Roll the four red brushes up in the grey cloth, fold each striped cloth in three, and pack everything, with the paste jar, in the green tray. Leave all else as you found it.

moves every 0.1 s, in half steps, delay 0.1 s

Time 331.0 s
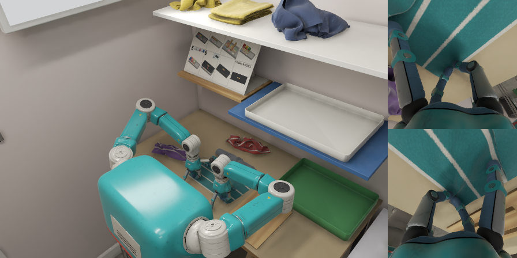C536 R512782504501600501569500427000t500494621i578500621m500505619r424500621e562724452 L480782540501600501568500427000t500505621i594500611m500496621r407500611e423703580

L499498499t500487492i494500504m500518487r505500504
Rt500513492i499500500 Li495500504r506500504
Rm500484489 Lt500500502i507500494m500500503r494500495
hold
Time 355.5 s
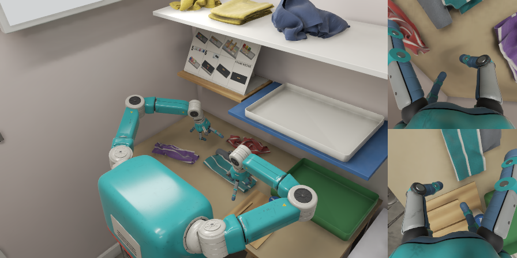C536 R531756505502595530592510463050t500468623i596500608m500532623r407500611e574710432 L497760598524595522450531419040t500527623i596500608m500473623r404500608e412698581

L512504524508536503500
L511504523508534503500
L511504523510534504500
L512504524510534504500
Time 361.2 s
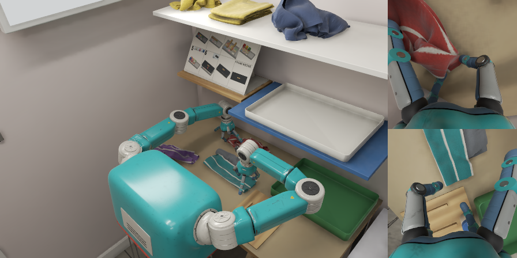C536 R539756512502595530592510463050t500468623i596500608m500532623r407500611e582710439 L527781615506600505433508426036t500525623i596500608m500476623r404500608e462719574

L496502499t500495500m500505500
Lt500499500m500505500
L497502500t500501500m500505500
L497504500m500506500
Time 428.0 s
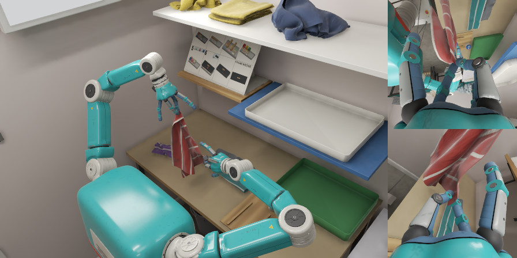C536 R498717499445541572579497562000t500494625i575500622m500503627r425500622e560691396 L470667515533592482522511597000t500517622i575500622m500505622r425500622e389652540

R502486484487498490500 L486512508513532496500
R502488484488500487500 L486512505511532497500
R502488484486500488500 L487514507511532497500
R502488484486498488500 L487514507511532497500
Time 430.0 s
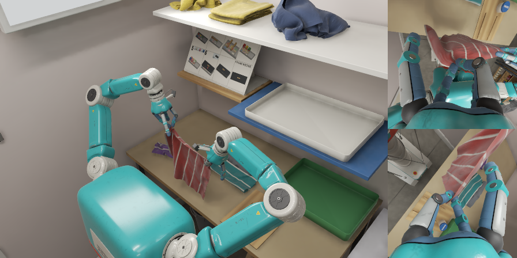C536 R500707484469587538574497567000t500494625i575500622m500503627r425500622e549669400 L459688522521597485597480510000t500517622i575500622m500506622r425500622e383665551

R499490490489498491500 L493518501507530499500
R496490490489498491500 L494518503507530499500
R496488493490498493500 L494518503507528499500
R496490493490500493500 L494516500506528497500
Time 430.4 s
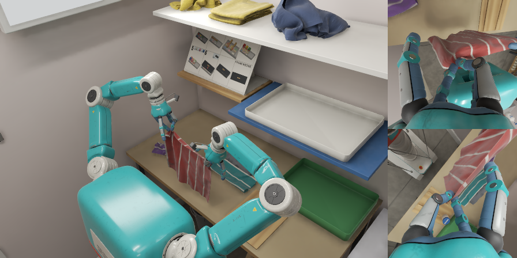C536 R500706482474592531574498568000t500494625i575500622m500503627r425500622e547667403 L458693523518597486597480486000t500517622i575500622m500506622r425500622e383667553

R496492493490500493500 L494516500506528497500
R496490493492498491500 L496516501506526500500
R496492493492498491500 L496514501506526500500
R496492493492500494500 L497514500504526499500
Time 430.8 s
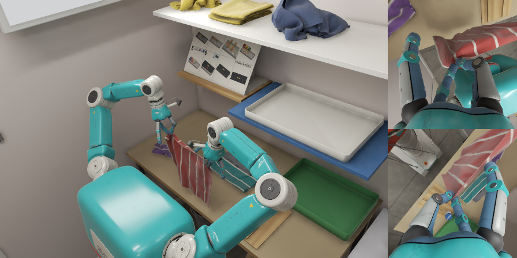C536 R499704481480595524573498568000t500495625i575500622m500503627r425500622e544664406 L457697523516598487592480466000t500517622i575500622m500506622r425500622e384670554

R497492494493500496500 L497512500504524499500
R496492496494500494500 L497510500504524499500
R497492494494500494500 L496510499506524500500
R496492496494498494500 L496510499506524500500e499500501
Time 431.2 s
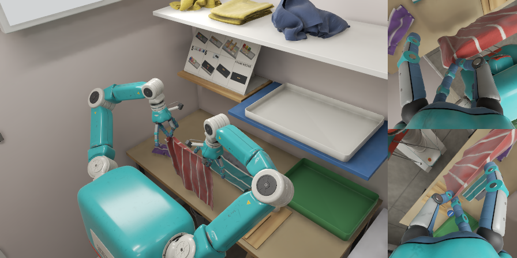C536 R499703480484597520573498568000t500494625i575500622m500503627r425500622e542662407 L456700524515598487583481448000t500517622i575500622m500506622r425500622e384671556

R496494496496498496500 L499508499504522499500
R496494496496500496500 L499506499501520499500
L499502499501512499500
hold
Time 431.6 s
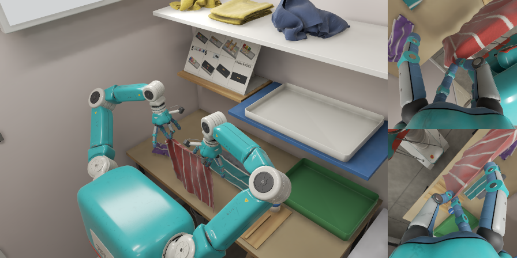C536 R499702479487598516573498569000t500494625i575500622m500503627r425500622e541661409 L456702524513598487574482435000t500518622i575500622m500506622r425500622e384672556

L499498499
hold
hold
hold
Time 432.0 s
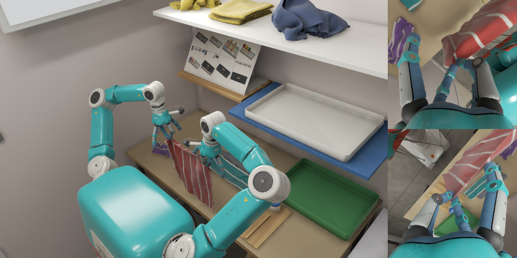C536 R498702479487598516573498569000t500494625i575500622m500503627r425500622e541661409 L456702524513598488574482435000t500518622i575500622m500506622r425500622e384672556

hold
hold
hold
hold
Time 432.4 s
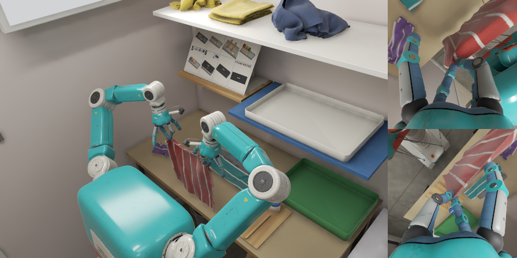C536 R499702479487598516573498569000t500494625i575500622m500503627r425500622e541661409 L456702524513598488574482435000t500518622i575500622m500506622r425500622e384672556

hold
hold
hold
hold
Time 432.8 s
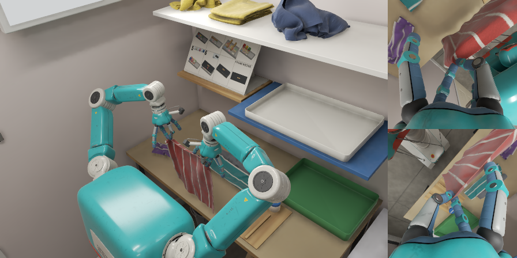C536 R499702479487598516573498569000t500494625i575500622m500503627r425500622e541661409 L456702524513598488574482435000t500518622i575500622m500506622r425500622e384672556

hold
hold
hold
hold
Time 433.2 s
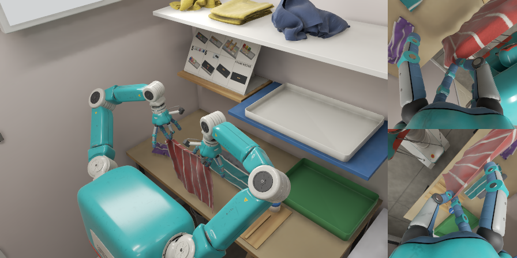C536 R499702479487598516573498569000t500494625i575500622m500503627r425500622e541661409 L456702524513598488574482435000t500518622i575500622m500506622r425500622e384672556

hold
hold
hold
hold
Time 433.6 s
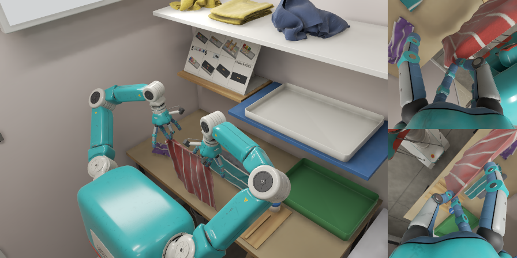C536 R499702479487598516573498569000t500494625i575500622m500503627r425500622e541661409 L456702524513598488574482435000t500518622i575500622m500506622r425500622e384672556

hold
hold
hold
hold
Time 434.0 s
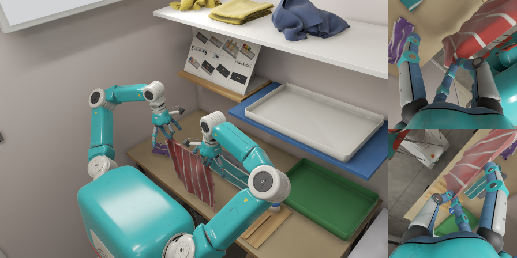C536 R499702479487598516573499569000t500495625i575500622m500503627r425500622e541661409 L456702524513598488574482435000t500518622i575500622m500506622r425500622e384672556

hold
hold
hold
hold
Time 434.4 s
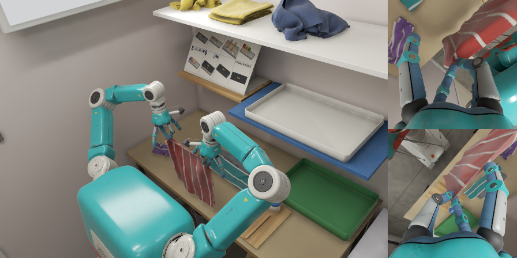C536 R498702479487598516573498569000t500495625i575500622m500503627r425500622e541661409 L456702524513598488574482435000t500518622i575500622m500506622r425500622e384672556

hold
hold
hold
hold
R496504499 L494504500501502501500
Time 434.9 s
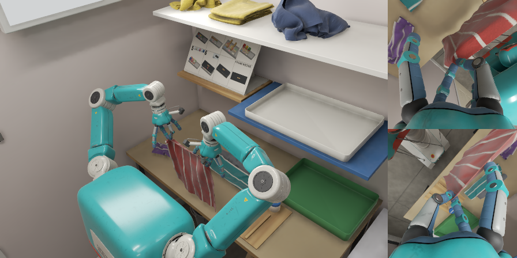C536 R499702479487598516573498569000t500495625i575500622m500503627r425500622e541661409 L456702524513598488574482435000t500518622i575500622m500506622r425500622e384672556

R492512500 L490510501
R489518503497500500500 L489518503501502501500
R487522504 L489524503501504501500
R490526504499500499500e497500508 L490528504
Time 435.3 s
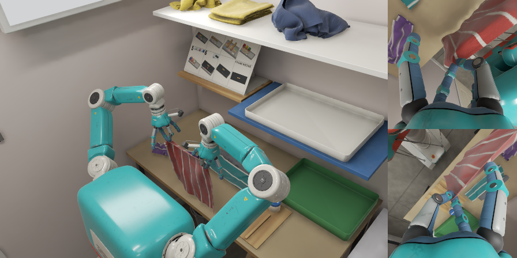C536 R496707480487598515573499569000t500495625i575500622m500503627r425500622e541662411 L454707524512599489573484433000t500518622i575500622m500506622r425500622e382673557

R494528503 L493526504503502500500
R499526504500500497500 L499526504504502501500
R504526507497500497500 L504526507
R510526510 L510526510
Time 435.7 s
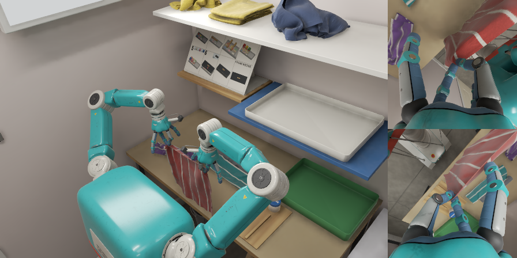C536 R496713481489598513573499569000t500495625i575500622m500503627r425500622e541663413 L454713526511599490572486432000t500518622i575500622m500506622r425500622e382676558

R512524513499500499500 L511522512501500501500
R514520512 L514520512
R515518513499500499500 L515518513
R515518516499500499500 L515518516
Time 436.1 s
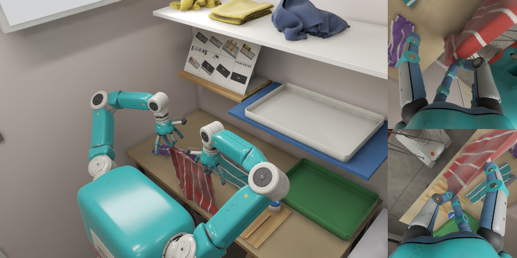C536 R500718484489599512572499569000t500495625i575500622m500503627r425500622e542666416 L457718529510599491572487432000t500518622i575500622m500506622r425500622e384678559

R515518516 L515520516503500500500
R515518513500500497500 L517518514
R515518513 L515518513
R515518513 L515518513e510502502
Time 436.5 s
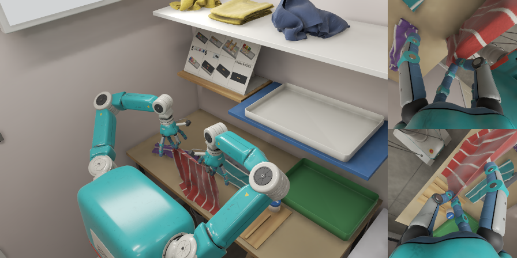C536 R503723488491599512572499569000t500495625i575500622m500503627r425500622e543668418 L461723532510599492572487432000t500518622i575500622m500506622r425500622e387680560

R517520514500500497500 L515518513503500500500
R515520513 L515518513
R514518514e498506510 L514520514
R515518516500500497500 L515518516503500500500
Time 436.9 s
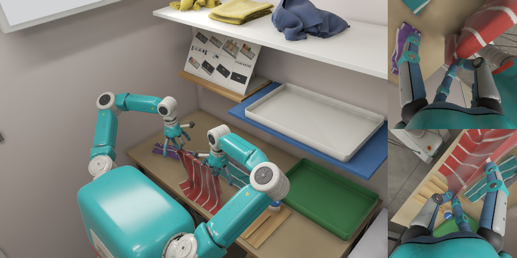C536 R507728491492599512572498569000t500495625i575500622m500503627r425500622e543671421 L464728536509599493572488432000t500518622i575500622m500506622r425500622e390681561

R515518513 L515518513
R515518513 L515518513
R517518514500500497500 L515518516501500499500
R514520514 L515518516503500500500
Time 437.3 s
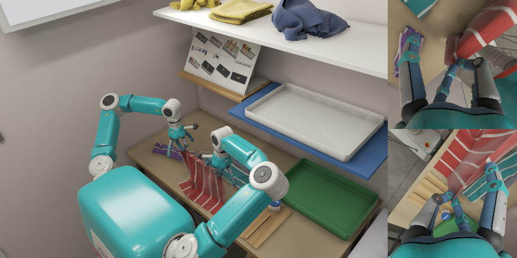C536 R511733495494599511572497569000t500495625i575500622m500503627r425500622e544673423 L468732539509599494572489431000t500518622i575500622m500506622r425500622e392683562

R514518514 L514518514
R515518513500500497500 L515518513503500500500
R515518513 L515520513
R514516512 L512518513
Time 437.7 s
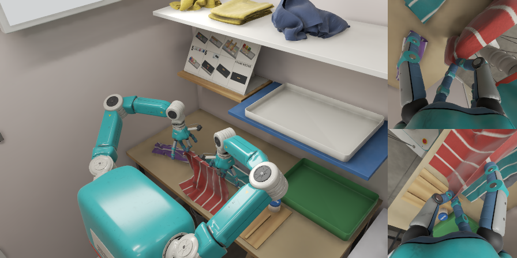C536 R514737498495599511572496569000t500495625i575500622m500503627r425500622e544676426 L472737543509600496572491431000t500518622i575500622m500506622r425500622e396685563

R513514510499500499500 L511514512501498499500
R508510509 L508508506
R504506504 L504504504
L501500501
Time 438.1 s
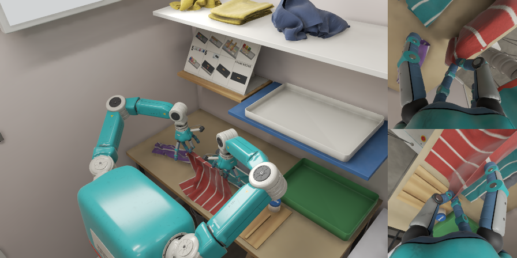C536 R516740500496599510572496569000t500495625i575500622m500503627r425500622e544678428 L474740545509599496573491432000t500518622i575500622m500506622r425500622e397687563

L500498500
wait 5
R499496499
hold
hold
R503502503501502499500 L503502503
R507508507 L507508507501502501500
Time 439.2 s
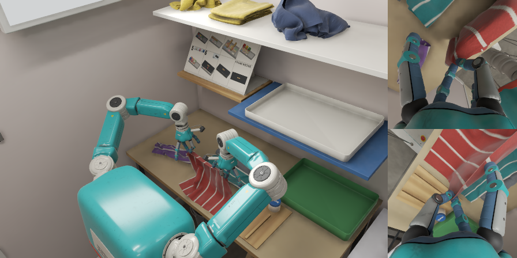C536 R517740500496599511573496569000t500495625i575500622m500503627r425500622e544678428 L474740545510599497573491432000t500518622i575500622m500506622r425500622e398687563

R513514510501500496500 L511514512
R515518513 L515518513
R517520514503500497500 L515520513
R518520516504500496500 L515520516
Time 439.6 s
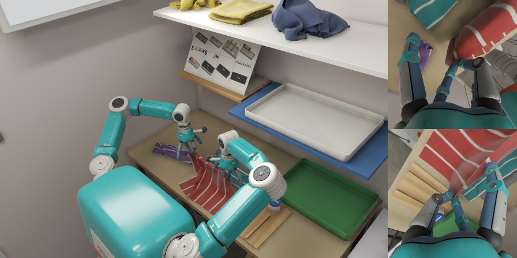C536 R520744503498599512573494568000t500495625i575500622m500503627r425500622e544681430 L477744548509600497572492431000t500518622i575500622m500506622r425500622e401689564

R515520516501500496500 L517518514501502501500
R515518516501500496500 L517518514
R517518514503500494500 L515520516
R515520513 L514520514e516506499
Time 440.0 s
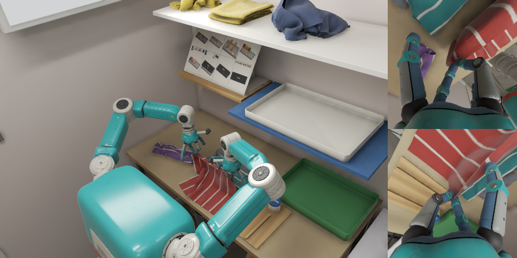C536 R524749507501599513573490568000t500495625i575500622m500503627r425500622e544684432 L481749551508600497571493430000t500518622i575500622m500506622r425500622e405692564

R515520513504502496500 L514520514
R515520513506502494500 L515520513501500499500
R515522513504500493500 L515520513503500500500
R514522514503500494500e494506511 L514520514503500500500
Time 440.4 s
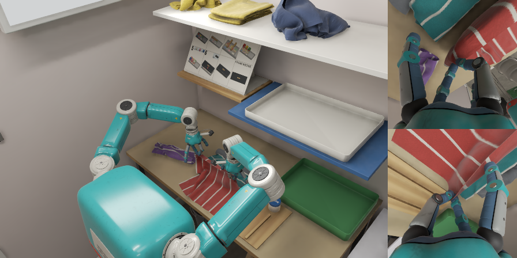C536 R527754510505599516573486567000t500495625i575500622m500503627r425500622e544687434 L484754555508600498571493430000t500518622i575500622m500506622r425500622e408694564

R514522514504500493500e494506511 L514522512
R512520513504500493500 L512522513501500499500
R511524509506502492500 L510524510504500499500
R506526506507502490500 L504526504504500499500
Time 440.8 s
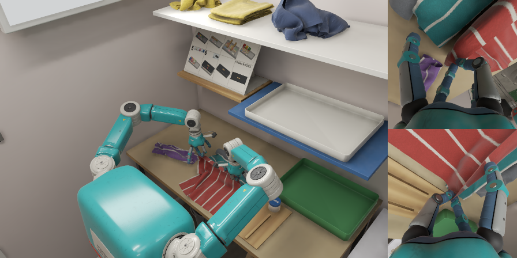C536 R531760514510598519572480567000t500495625i575500622m500503627r425500622e543688436 L487760558508600499571494430000t500518622i575500622m500506622r425500622e411697564

R497526497507500487500 L496526496504500499500
R490526490506500486500 L490524490506500500500
R486524486506500486500 L486522486506500500500
R483522486507500487500 L482522484504500499500
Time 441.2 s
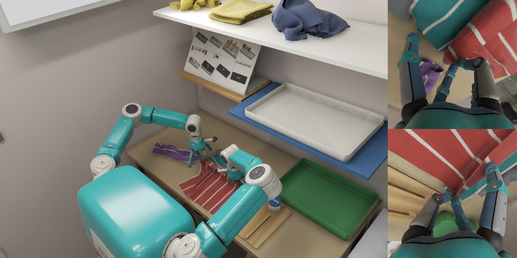C536 R530766513519595523570470565000t500494625i575500622m500503627r425500622e542688437 L487766557508600503571496430000t500518622i575500622m500506622r425500622e411699564

R481520483506502489500 L481518483504498499500
R478516480506502489500 L479516481504500501500
R479514478504500490500 L479514481504500501500
R479514478503500492500 L478514480
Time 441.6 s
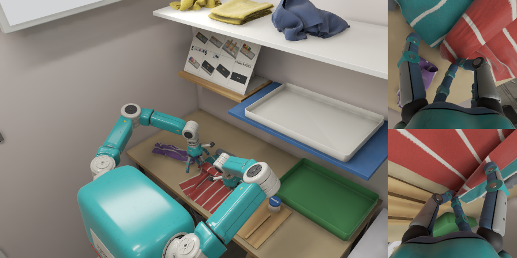C536 R526771510527592528567461563000t500494625i575500622m500503627r425500622e541687438 L483771553508599506571499430000t500518622i575500622m500506622r425500622e409700565

R479514478503500492500 L478514480503500500500
R478514480503500492500 L479512481503500500500
R479512481502500493500 L482510481503500500500
R482510484501500496500 L482510484
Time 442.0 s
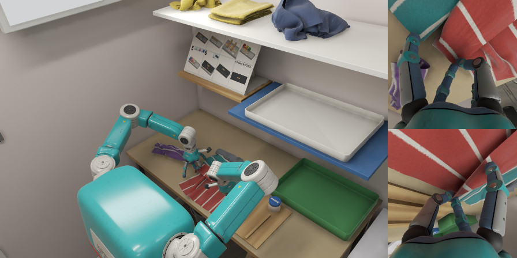C536 R522775505532590530565456562000t500494625i575500622m500503627r425500622e539687440 L479774549508599508572500430000t500518622i575500622m500506622r425500622e407701565

R488506487501500496500e493498507 L486508488
R492504489e490494507 L492504491
R494500494e497500503 L494500494
Re499500501
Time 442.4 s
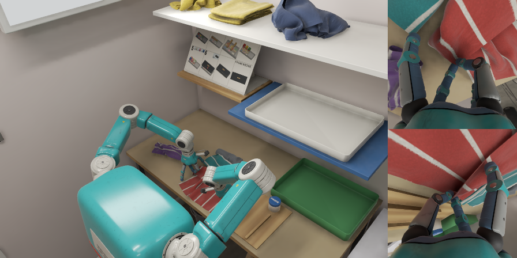C536 R520776503535589531564454562000t500494625i575500622m500503627r425500622e538686441 L476776547508599509571500430000t500518622i575500622m500506622r425500622e406701566

hold
hold
R496498496 L494498497
R493498490 L490498496
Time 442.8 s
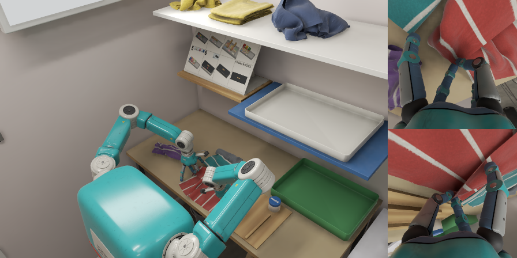C536 R519776503534589530564454562000t500494625i575500622m500503627r425500622e538686441 L476776547508599509571500430000t500518622i575500622m500506622r425500622e406701566

R490498490 L487500496499500499500
R492498491 L489500497
Le499492499
R499498496
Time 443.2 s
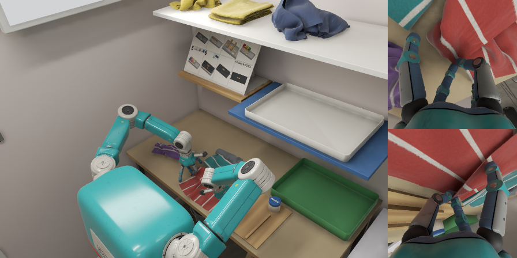C536 R518777501534589531564454562000t500494625i576500622m500503627r425500622e537686441 L474777546509599508571499430000t500518622i575500622m500506622r425500622e404701566

L499496499
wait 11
Rm500469479 Lm500519485
Rt500512491i504500498m500480487r495500498 Lt500491495i505500498m500509492r495500498
Rt500492498i513500493m500502497r490500495 Lt500503499i512500494m500485501r486500492
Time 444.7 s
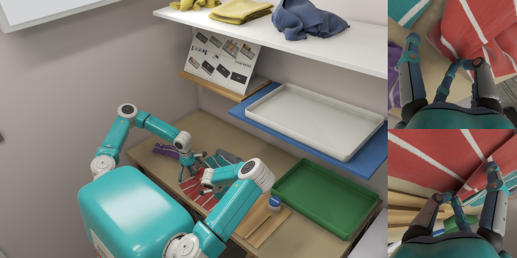C536 R518777501534589531564454562000t500494625i576500621m500503627r425500622e538686441 L474777546509599508571499430000t500518622i575500622m500506622r424500622e404700566

Rt500478499i514500492m500527499r485500491 Lt500513501i515500491m500468502r486500491
Rt500475499i515500490m500530498 Lt500516502i512500492m500463501r489500492
Rt500479499i510500492m500529497r490500493 Lt500512502r491500493
Rt500491499i507500494m500514497 Lt500505501m500485500r492500494
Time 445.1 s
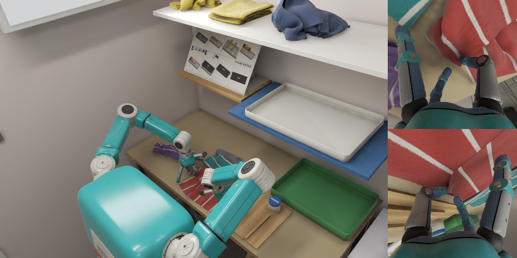C536 R518777501535589530564454562037t500473624i591500613m500523625r411500614e538686441 L474777546509599508571500430040t500530623i590500614m500477623r410500614e404700566

Rm500505499r495500496 Lt500501500i503500497
Rr496500497 Li503500497
Li503500497
R497496497
R496494496 L500496497i504500497
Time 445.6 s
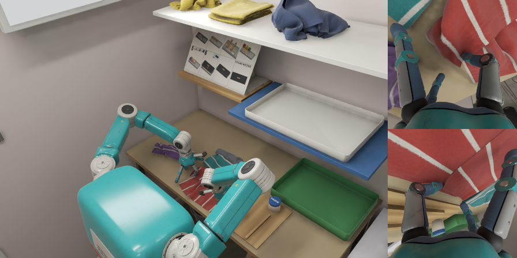C536 R518777501534589530564454562051t500467623i596500608m500532623r403500608e538686441 L474777546509599508571499430051t500532623i591500613m500468623r403500608e404700566

R496494496
R496494496 L499494499
R494492494 L497492497i503500497
R492490494 L497490497i503500497
